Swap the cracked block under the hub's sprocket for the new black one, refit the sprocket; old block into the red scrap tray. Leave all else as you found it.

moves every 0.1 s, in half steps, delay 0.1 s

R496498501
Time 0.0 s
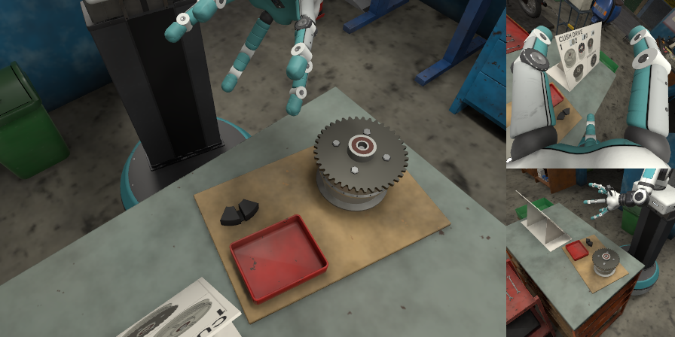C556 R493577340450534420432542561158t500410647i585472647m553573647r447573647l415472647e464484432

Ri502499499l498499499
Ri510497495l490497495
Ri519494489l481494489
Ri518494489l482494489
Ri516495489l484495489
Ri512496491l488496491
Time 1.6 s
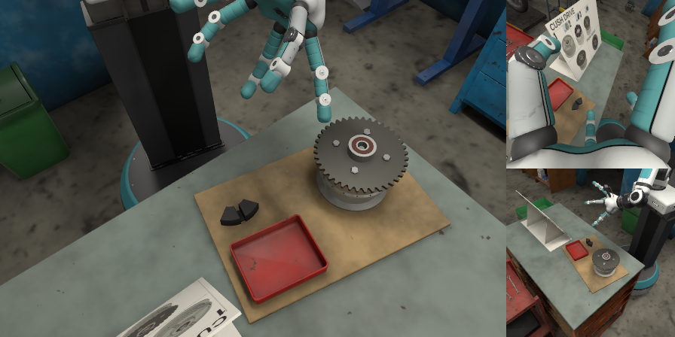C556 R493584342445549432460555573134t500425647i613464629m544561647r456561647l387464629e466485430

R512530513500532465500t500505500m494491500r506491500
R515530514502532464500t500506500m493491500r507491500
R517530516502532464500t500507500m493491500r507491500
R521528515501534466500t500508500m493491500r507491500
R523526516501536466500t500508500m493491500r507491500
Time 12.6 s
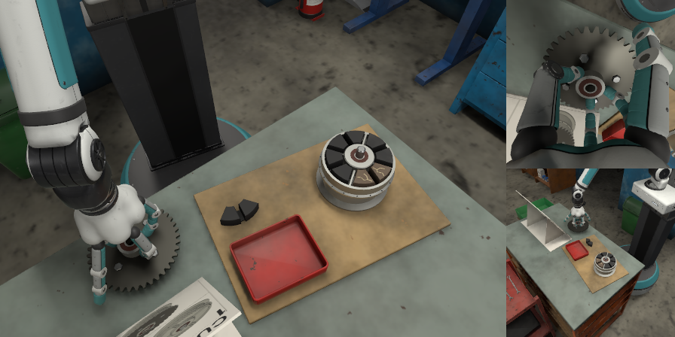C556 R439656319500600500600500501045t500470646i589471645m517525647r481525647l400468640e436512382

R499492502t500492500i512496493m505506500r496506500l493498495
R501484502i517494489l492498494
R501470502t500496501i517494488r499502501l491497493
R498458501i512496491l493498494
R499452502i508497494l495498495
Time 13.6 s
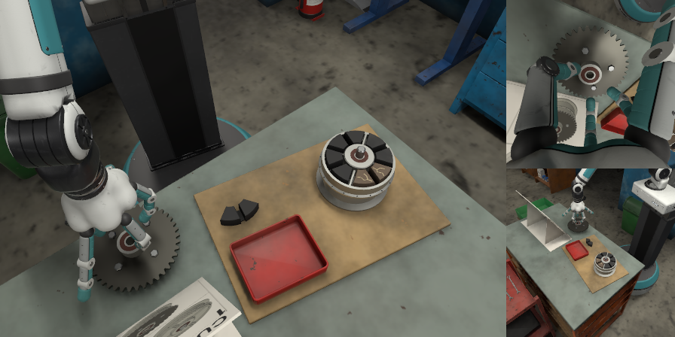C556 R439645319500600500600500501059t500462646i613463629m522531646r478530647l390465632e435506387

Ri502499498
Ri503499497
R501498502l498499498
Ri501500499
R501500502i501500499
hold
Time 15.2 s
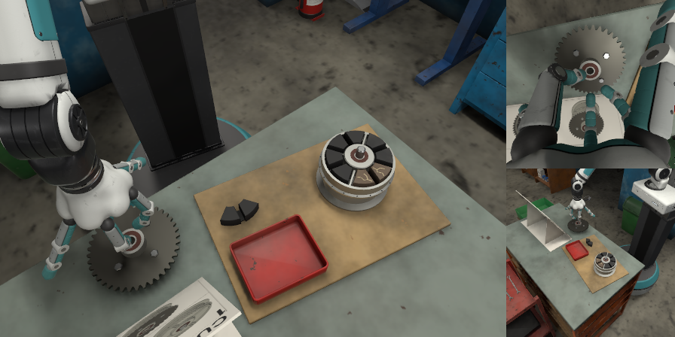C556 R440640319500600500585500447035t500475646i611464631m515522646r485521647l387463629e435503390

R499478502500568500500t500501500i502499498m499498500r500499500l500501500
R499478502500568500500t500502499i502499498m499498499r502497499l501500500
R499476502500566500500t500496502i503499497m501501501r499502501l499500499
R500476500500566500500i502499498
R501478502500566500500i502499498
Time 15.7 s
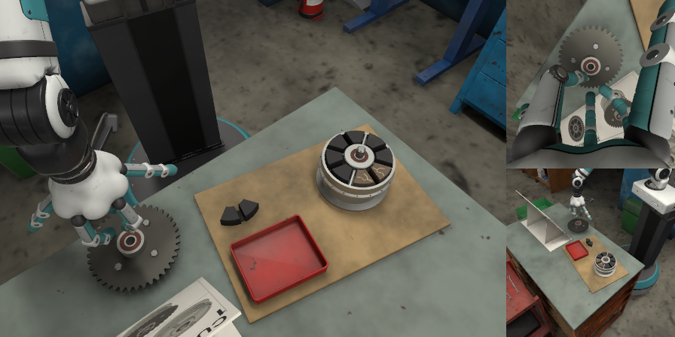C556 R440634319500600500538500407027t500479645i611464631m513518645r487517646l388464630e435500392

R499478502500566500500i503499497
R499478502498562501500i502500498
R498480501498556501500
R499484502499544498500
R498488501499530498500i503499497
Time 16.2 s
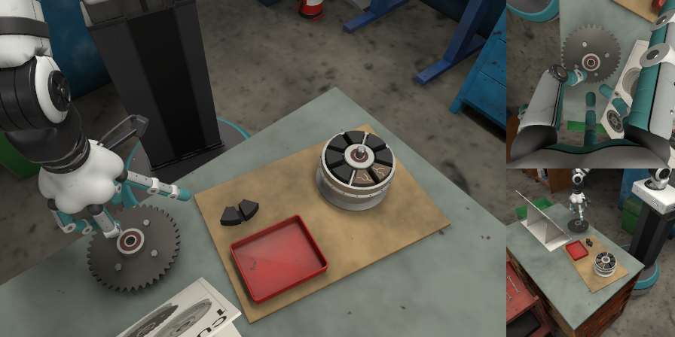C556 R440629319499600500480500402031t500476647i611464631m514519646r487519646l387464629e435497395

R499494502500516500500
hold
R501500502i502499498
hold
hold
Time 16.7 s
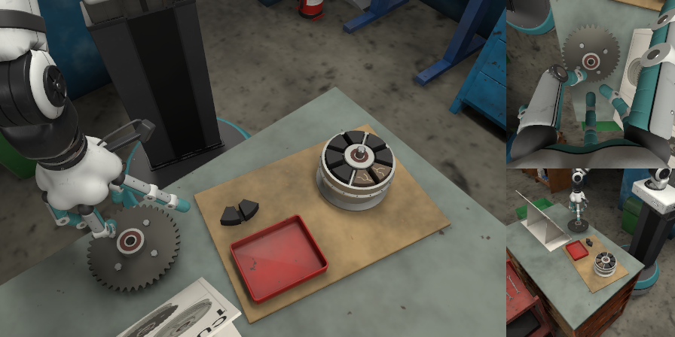C556 R440627319500600500466500406031t500476647i612464630m514519646r487519646l387464629e435497396

hold
B500503500
B500511500
B500523500
B499536500
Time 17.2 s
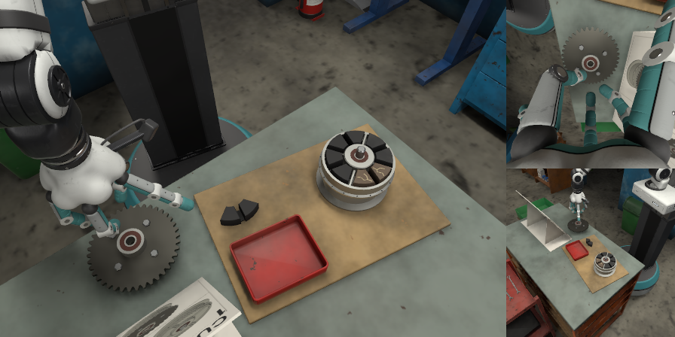C556 R442628320500600500466500406031t500476647i613463629m514519646r487519646l387464629e437497396

B499546500
B499554500
B499560500
B499563500
R499498502 B499562500
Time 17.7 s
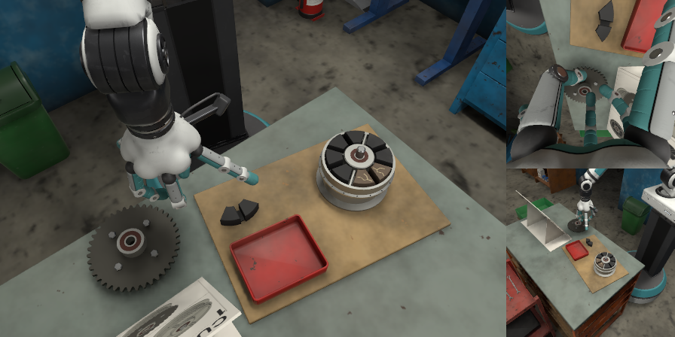C556 R468627331500600500466500406031t500476647i613463629m514519646r487519646l387464629e460497406

B499560500
B499555500
B499548500
B498538501
B499527500
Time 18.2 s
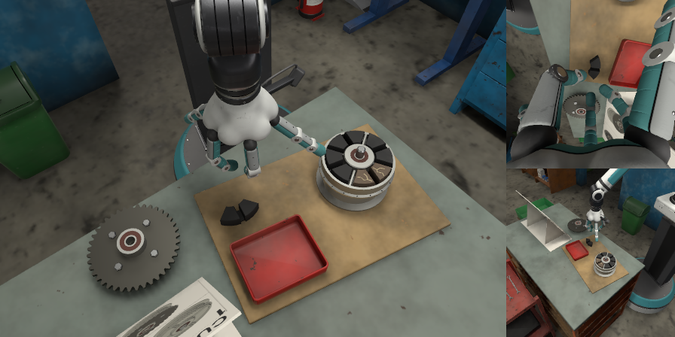C556 R494627343500600500466500406031t500476647i613463629m514519646r487519646l387464629e488497418

B500515500
hold
hold
hold
hold
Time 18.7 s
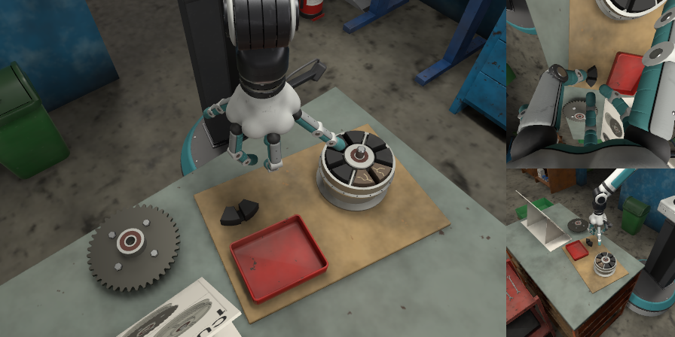C556 R499627345500600500466500406031t500476647i613463629m514519646r487519646l387464629e495497421

hold
hold
hold
hold
R507486502500508500500
R517478501500520500500
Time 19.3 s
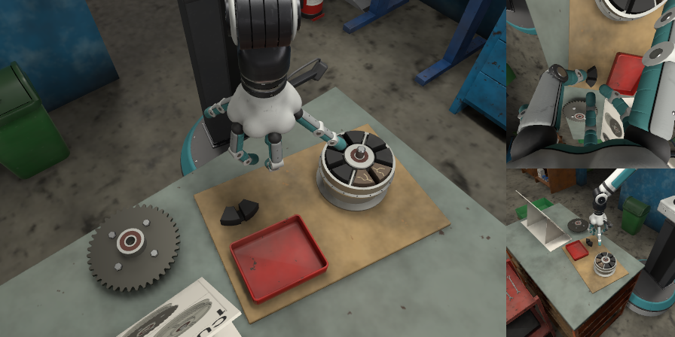C556 R500627345500600500466500406031t500476647i613463629m514519646r487519646l387464629e495497421

R535482500501538502500
R548494500501554504500
R556500500501564504500
R558500499501566504500
R558500499501566504500
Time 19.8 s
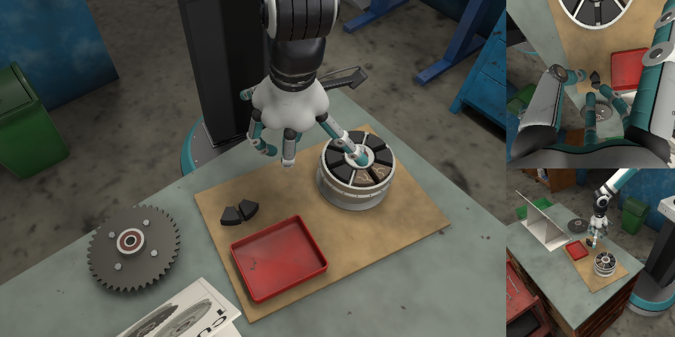C556 R510625345498600501433499426031t500476647i613463629m514519646r487519646l387464629e500497422

R557500502499566504500
R557500502499566504500
R558500499499564504500
R558500498497564505500
R558500499497566505500
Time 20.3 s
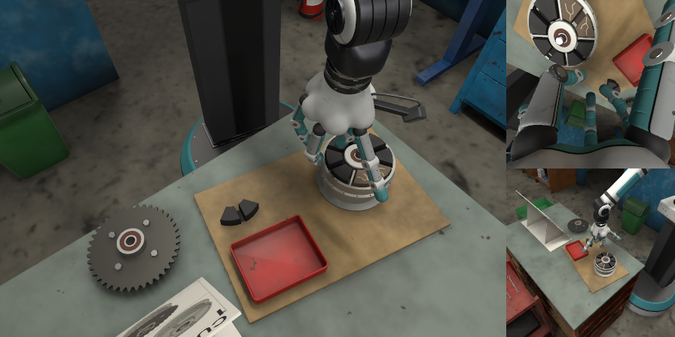C556 R526625345494600504403495478031t500476647i613463629m514519646r487519646l387464629e508500420

R557498502497566505500
R556498500497566505500
R556500500497566505500
R556502500495564506500
R552506499495560506500
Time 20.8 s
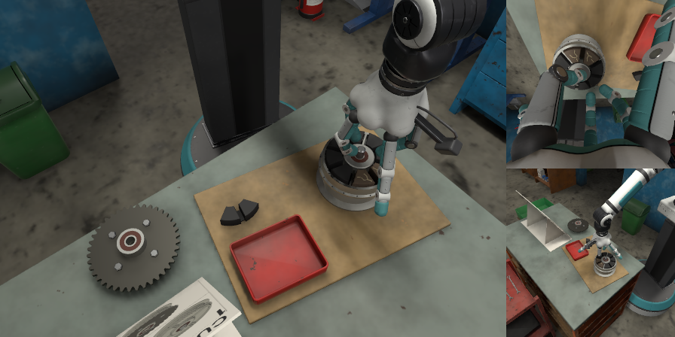C556 R542625344492599506408490538031t500476647i613463629m514519646r487519646l387464629e516504419

R546512499497552505500
R527528500499534502500
R509536502498514501500
R501526502
R498510501500500500500
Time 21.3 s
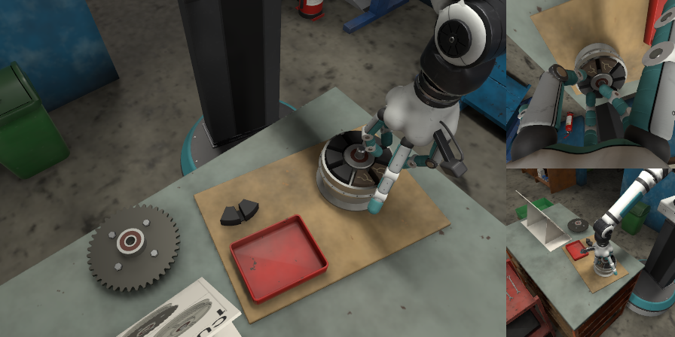C556 R552631344490599507430488570031t500476647i613463629m514519646r487519646l387464629e522511416

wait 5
R496498501
hold
hold
hold
R496518501
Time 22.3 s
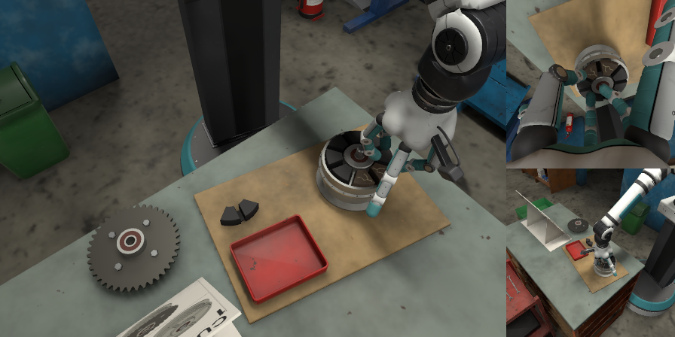C556 R552633344490599507430488570031t500476647i613463629m514519646r487519646l387464629e522512415

R494538500500502500500
R491542498
R494532500501502502500
R496522501
R499514502500500500500
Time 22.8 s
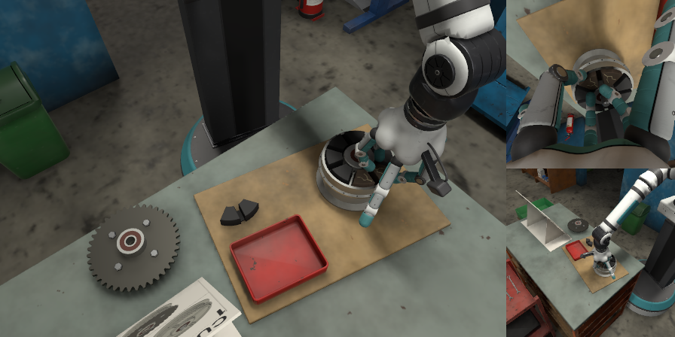C556 R551641344489599508431486571031t500476647i613463629m514519646r487519646l387464629e523516412

R498506501
hold
Rr498500501
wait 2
R497504503m500501501r498501501
R499506504
R496506501
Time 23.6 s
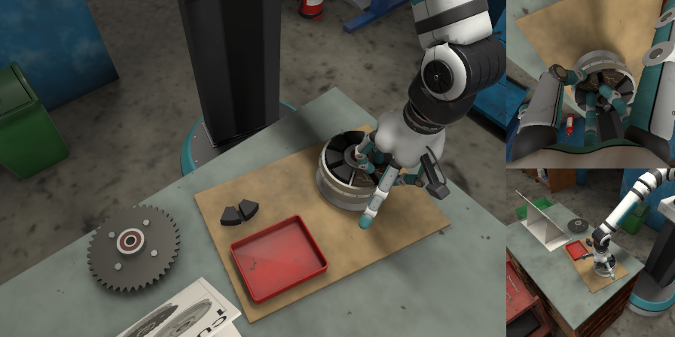C556 R551642344489599508431487571030t500476647i613463629m513519646r487519646l387464629e524518412

R493506498m501501501r497501502
hold
R494504502
Rm503501501
R497504505
Rm504501501
hold
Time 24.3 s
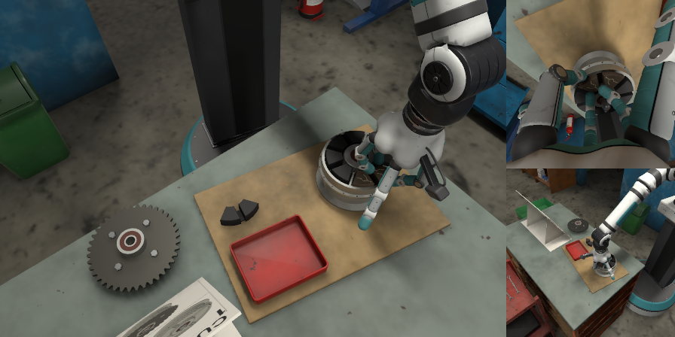C556 R551643343489599508431487571030t500476647i613463629m512519646r487518646l387464629e524518411

Rm504501501r497502502
hold
Rt500502500m501499501r498501501
Rt500505500m498496500r499501500
Rt500505500
Rt500505500m501500500
Rt500505500m501501500
Rt500505500
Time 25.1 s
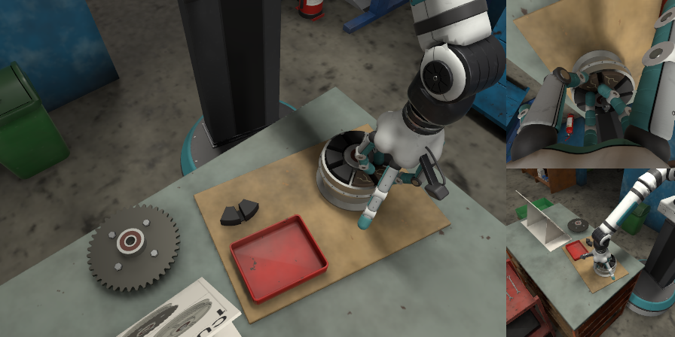C556 R551643343489599508431487571025t500481647i613463629m512517647r487517646l387464629e524518411

Rt500502499i499500500m499498499r501500500
Rt500504497i498501502m497494498r502497499l503501503
Ri497501503l505501504
Rt500506497i498501502m495493497r503496498l505501505
Rt500507497i498501502r504496498l505501504
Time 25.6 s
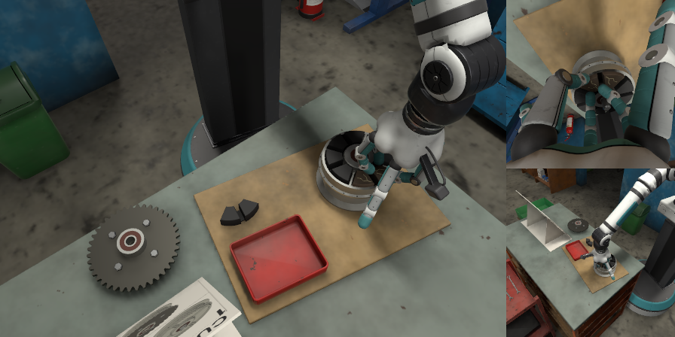C556 R551643343489599508431487571023t500484646i610464632m512517646r487517646l389464631e524518411

Rt500508496i497501502r504495497l506502504
Ri497501503m494492496r505495497
Rt500509496i497501502r506494497l505502504
Rt500510495i495502504l505502503
R497502503t500510494m493491495r506493496l505502503
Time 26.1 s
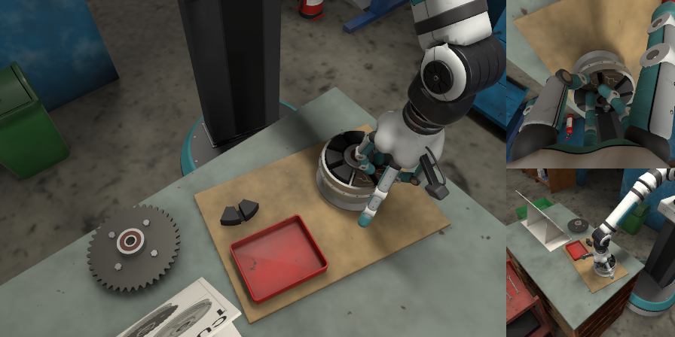C556 R551643343489599508431486571022t500485646i606466635m512517647r487517646l397466637e524518411

R497500503t500511493i494502504m493490494r506492495l506502504
R497498505
R497496505t500512493i496501502m492489493r507491494l504501503
R497496503t500511494i495501503m492489494r507492495l505502503
R498494501i494502503
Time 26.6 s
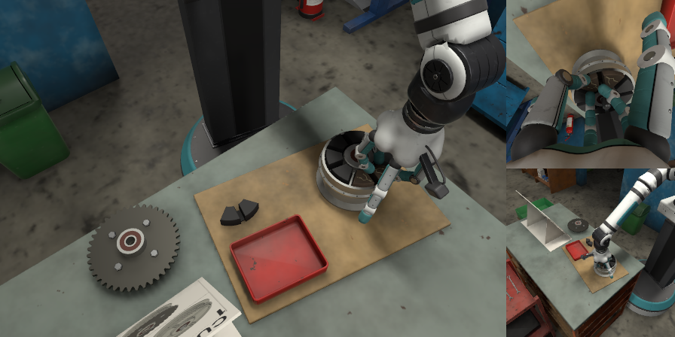C556 R551642344489599508431487571022t500486645i599468640m513517647r487516646l404469642e524517412

R498492501i494502503
R498490501t500508496i495502503m493491494r506494496l503501501
R496488501i496501502m492491494
R496484501l503501501
R496480501
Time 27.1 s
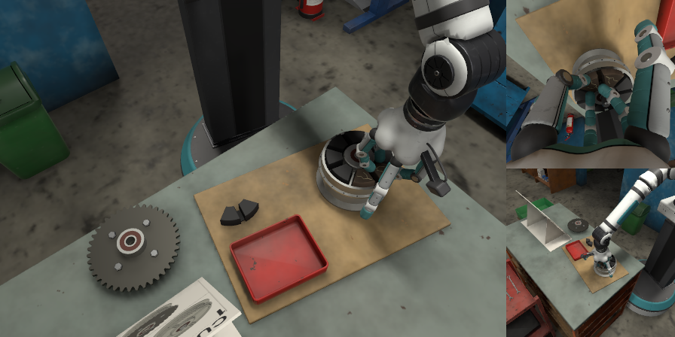C556 R551641344489599508431487571022t500486645i591471644m513517647r487517646l410471644e523516412

R499474502
R499468502
R498466501
R496472501
R496484501
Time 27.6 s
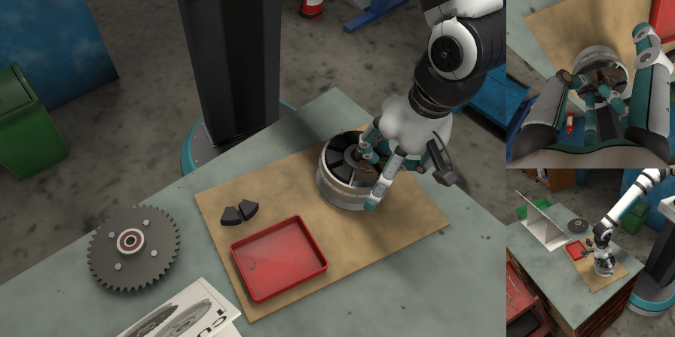C556 R551634344489599508431487571022t500486645i590471645m513517647r487517646l411471645e522512415

hold
Rt500508496r507495496
hold
R496498499
R480500487500498500500
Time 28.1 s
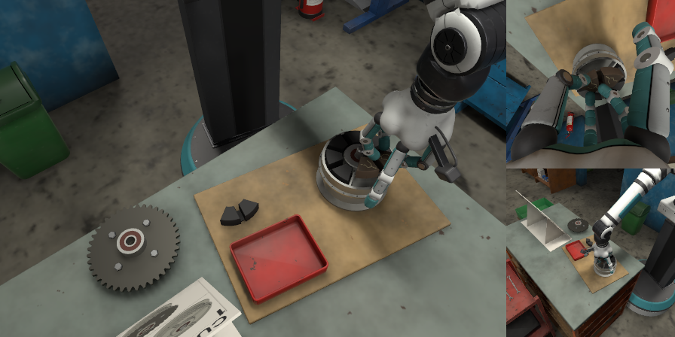C556 R551632344489599508431487571022t500486646i590471645m513517647r487517646l411471645e522512415

R457502473500494500500
R431504456499492498500
R415504444499490498500
R406506436499488498500
R404506435500488500500
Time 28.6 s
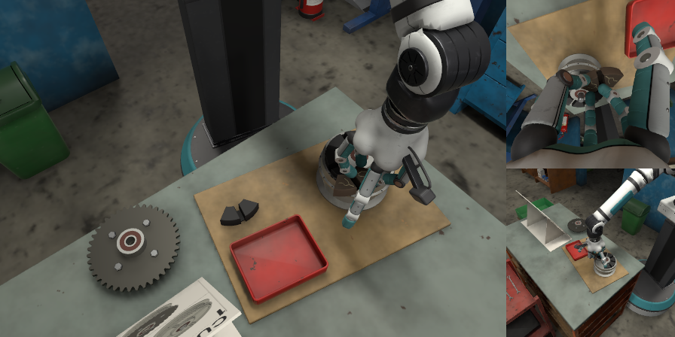C556 R538633335489599507427487567022t500486646i590471645m513517647r487517646l411471645e516514410

R402508435498488501500t500507496m491491493r508495496
R405512434498488501500
R417534443498490501500t500508496m490490493
R431558456498492501500t500510494m492490494r506492495
R459570475t500512493m492489493r507491495
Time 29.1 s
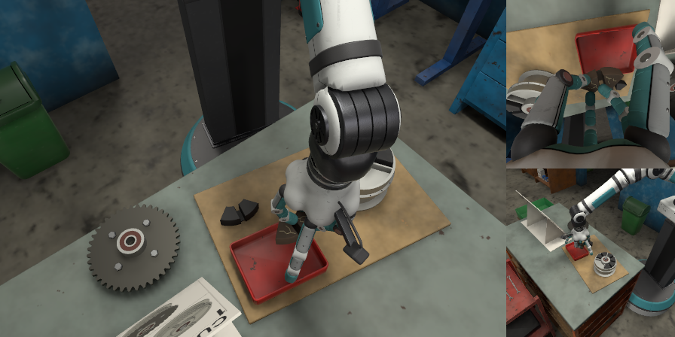C556 R513638317489599506420488559022t500486646i590471645m513517647r487517646l411471645e505526401

R487570491t500513492m491488492r508490494
R501556502t500512493
R501538504t500510495i499500500m492489494r507492495
R501524502t500508496m493490494r506493495
R499518502t500507496m493491494
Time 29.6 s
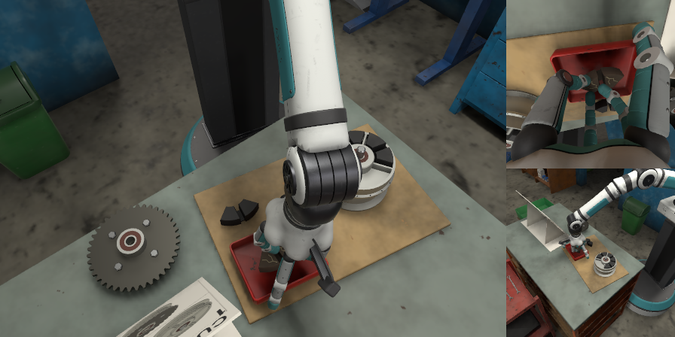C556 R508654313489599505419488557021t500487645i589471645m513517647r487517646l411471645e503538396

R499510502r506493496
Rr506494496
hold
Rt500509495m494492496r507495496
Rt500507496m495494497r505496497
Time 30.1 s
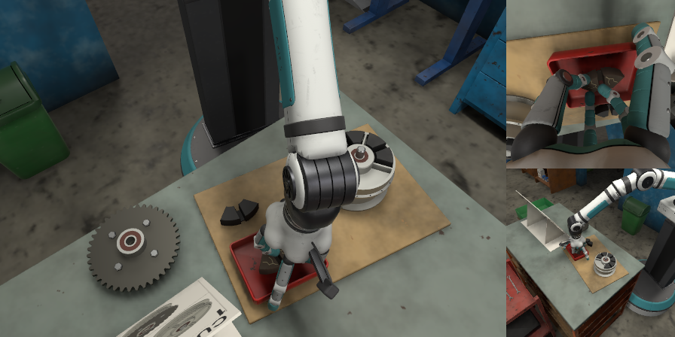C556 R508657313489599505419488558021t500485646i588471645m512517647r487516646l411471645e503540396

Rt500502499m498498499r502499499
R501498502t500499500m500500499r499500500
R501496502m501501500r499501500
Rt500499500
R498494501t500499500m501501500r499502500
R498494501t500497500i502500499m502503500r498503500l498499499
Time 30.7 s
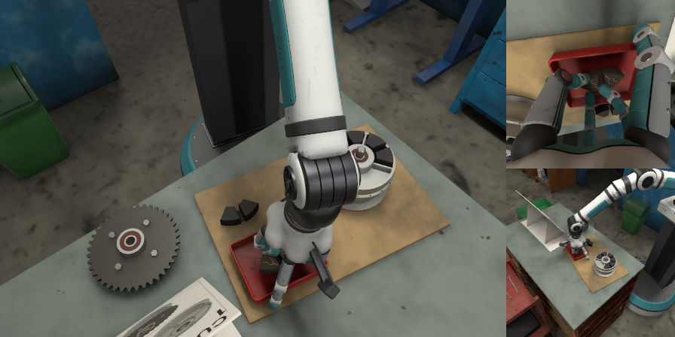C556 R508657314489599505419488557024t500484646i588471645m513517646r486517646l411471645e503540396

R498492501t500494500i510497495m501502500r499502500l490497495
R499490502i516495491m500501500l487496492
R499472502t500496501r501500501l487496492
R499448504i512496491l488496491
R495420510i510497492l491497494
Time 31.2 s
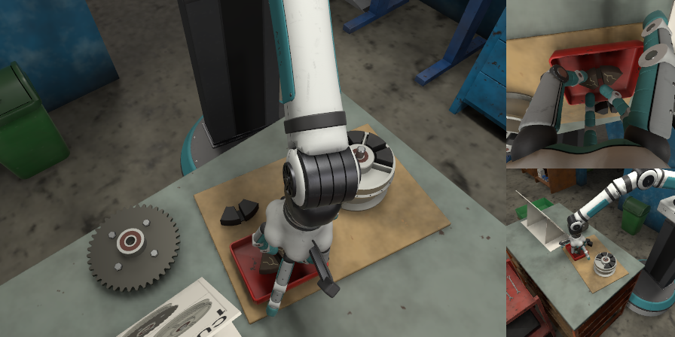C556 R508654313489599505419488558031t500478646i602467638m514519646r485519646l400468639e503537396

R485404519500502500500t500499500r501500500l493497495
R465414544502508499500i505498496l495498496
R448440570502512499500l497499497
R436474588500514500500
R434502588500514500500l497499497
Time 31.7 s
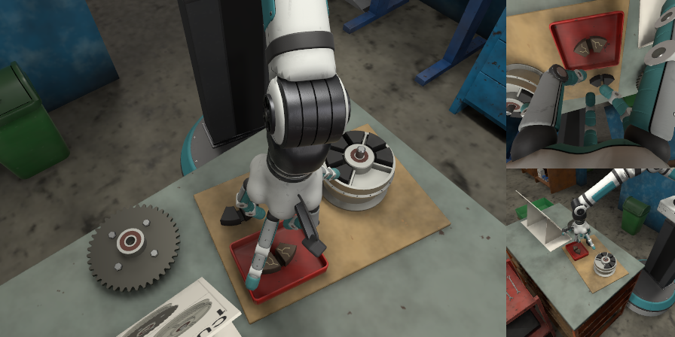C556 R501634322489599506422488561031t500476647i612463629m514519646r486519647l389464631e499517405

R452540564502510499500
R474568533
R491570513
R497552505
R499526502
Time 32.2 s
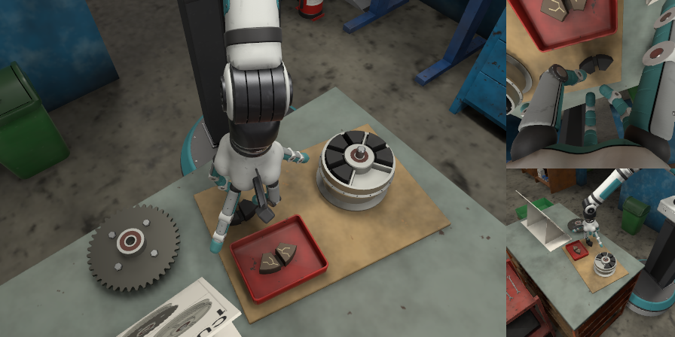C556 R491645336490599507427488567031t500476647i612463630m514519646r486519647l389464631e494513407

R499508502
hold
hold
R501500502500502500500
hold
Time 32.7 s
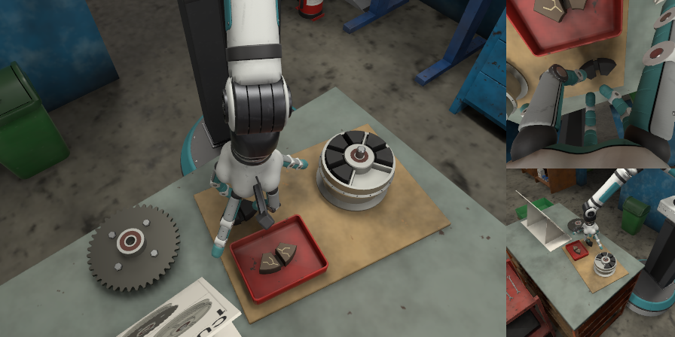C556 R491648336490599507427488567031t500476647i612463630m514519646r486519647l388464630e494515406

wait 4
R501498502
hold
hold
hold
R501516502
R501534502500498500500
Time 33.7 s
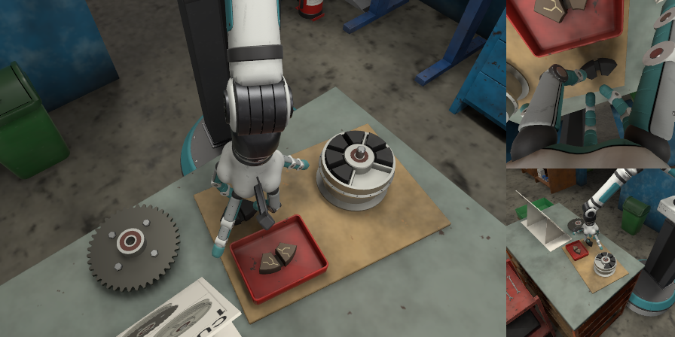C556 R491649336490599507427488567031t500476647i612463630m514519646r486519647l388464630e494516406

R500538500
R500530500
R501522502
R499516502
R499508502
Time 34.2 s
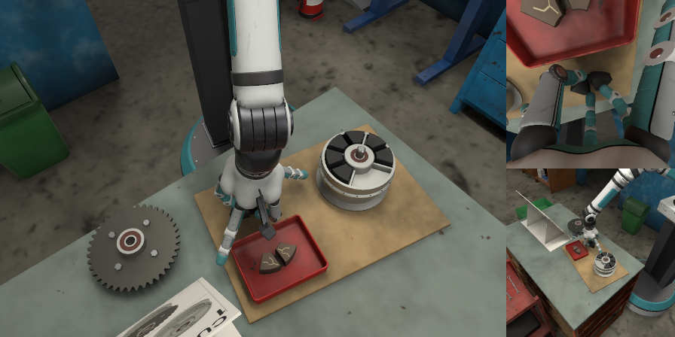C556 R492657336490599507427488567031t500476647i612463630m514519646r487519646l388464630e495521403

hold
hold
R499484502
R499458502r499502502
R500424500r500501501
R502404506
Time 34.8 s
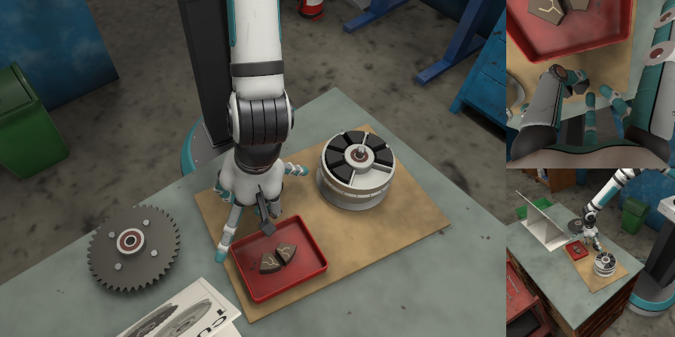C556 R492652336490599507427488567032t500476647i612463630m514519646r486520647l388464630e495519404

R511408516500496500500
R520434525500492500500r500499499
R517494522
R508550512
R502568506502498499500
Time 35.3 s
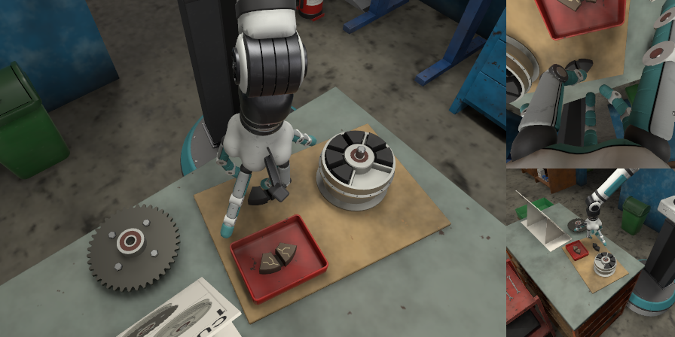C556 R495639340490599506424488564031t500476647i612463630m514519646r486519646l388464630e496507412

R500550500
R499526502
R499508502
hold
hold
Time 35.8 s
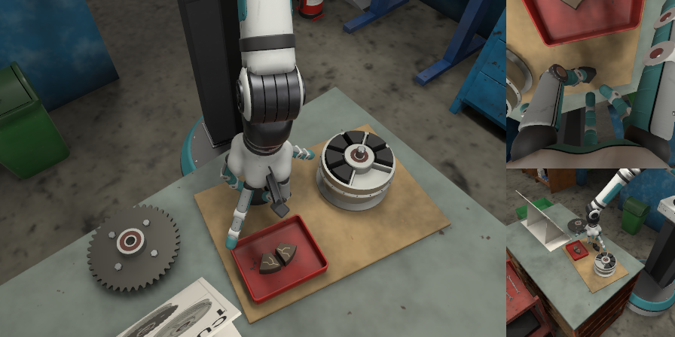C556 R495648340490599506424488563031t500476647i612463630m514519646r486519646l388464630e497513408

R501472502t500499500m501501500r499501500
R504442505
R520424519500492500500
R539432534500484500500
R544488535500484500500
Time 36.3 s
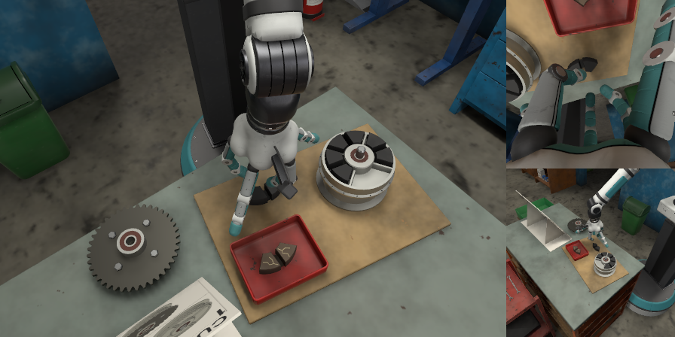C556 R498637343490599506421488560033t500475647i612463630m515520646r485520646l388464630e497506412

R536552529500486500500
R517574516
R504558505
R497530503
R497510503
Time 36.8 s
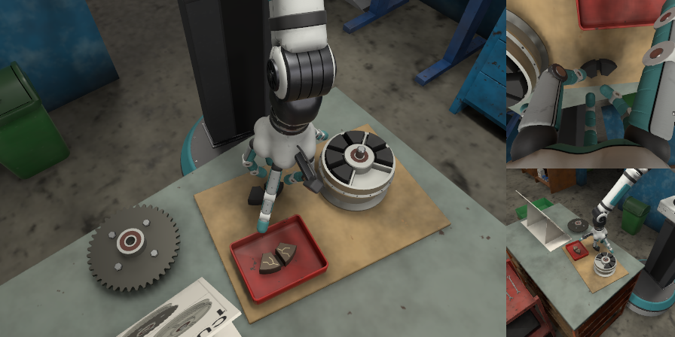C556 R504648347489599505417488554033t500475647i612463630m515520646r485520646l388464630e502508412

R499500502
hold
hold
R499518502500498500500
R499538502
R501540502500498500500
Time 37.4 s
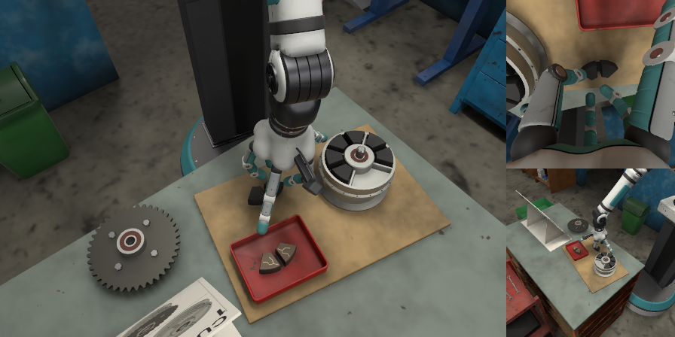C556 R504650348489599505416488553033t500475647i612463630m515520646r485520646l388464630e502510410

R500530500
R499522502
R499516502
hold
R498502501
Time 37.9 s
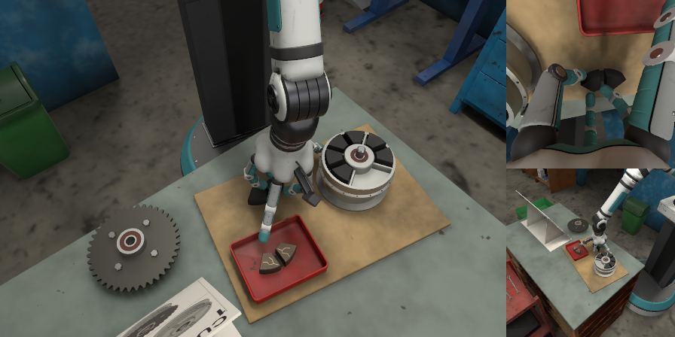C556 R505658348489599505416488553033t500475647i612463630m514520646r485520646l388464630e502515407

hold
Rm501500501
Rt500502500r501499500l499500499
Rt500505500m500499501r503497500
Rt500505500m502501501
Rt500505500r503496500l498499498
Rt500505500r501500500
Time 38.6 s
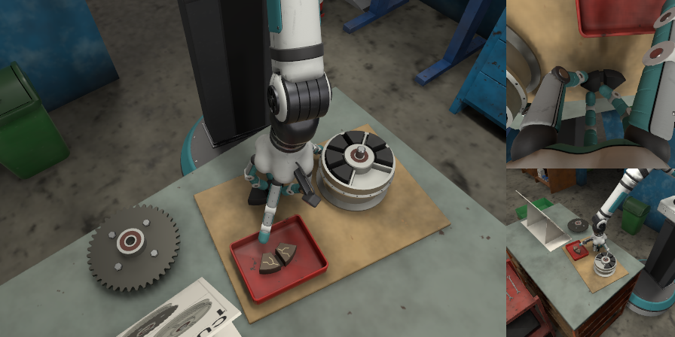C556 R504658347489599505416488553028t500480647i612463630m513519646r487518647l389464631e502515407

Rt500505500r500501500
Rt500505500
Rt500505500
Rt500505497m498496498r504495497
Ri498501502r504494497l502501502
Rt500505496i497501503m497494498r505493497l503501503
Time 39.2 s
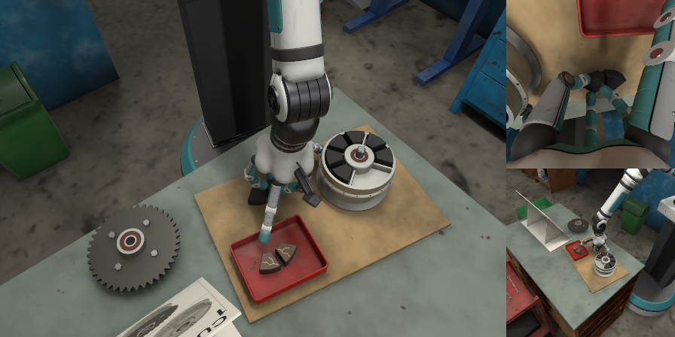C556 R505658347489599505416488553024t500486647i612463630m513520646r487518646l388464630e502515407

R499500502
Ri497501502r504495498l502501502
Ri498501502l502501501
hold
Ri497501502m496496498r505496498l501500500
Ri499500501l503501503
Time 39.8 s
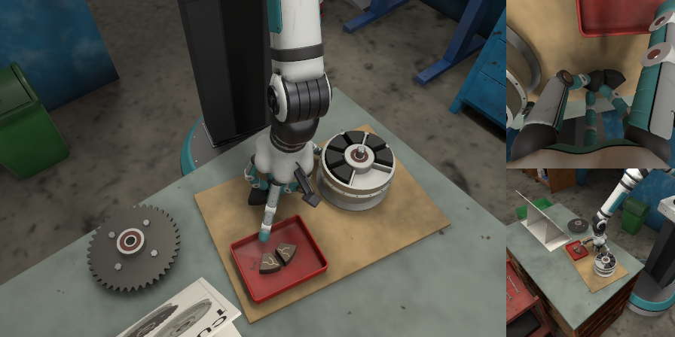C556 R505658348489599505416488553023t500485646i609465633m514519646r488517647l393465634e502515407

hold
Rt500505498i498501501
Ri500501500l499500499
R499498502
R499494502i498500501
